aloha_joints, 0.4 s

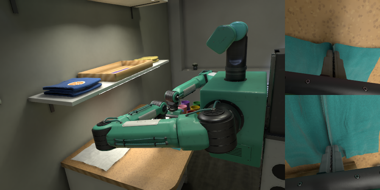R joints 81 58 -93 130 -101 85 -19, 426 -232 19, -1 0 -100, 100 4 -1, 2. L joints 82 14 -94 112 81 -88 11, 424 -40 18, -1 1 -100, 100 4 -1, 2. Torso joints 493. Base. Camera -31 801 601, 52 -80 -30, -85 -52 -10
[1.433, 0.247, -1.641, 1.962, 1.414, -1.530, 0.189, 0.02, 1.413, 1.008, -1.627, 2.273, -1.756, 1.481, -0.331, 0.02, 0.493, 0.000, 0.000, 0.000]

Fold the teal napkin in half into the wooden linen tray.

[1.471, 0.246, -1.597, 1.972, 1.468, -1.566, 0.193, 0.00, 1.460, 1.012, -1.586, 2.286, -1.685, 1.530, -0.330, 0.00, 0.493, 0.000, 0.000, 0.000]
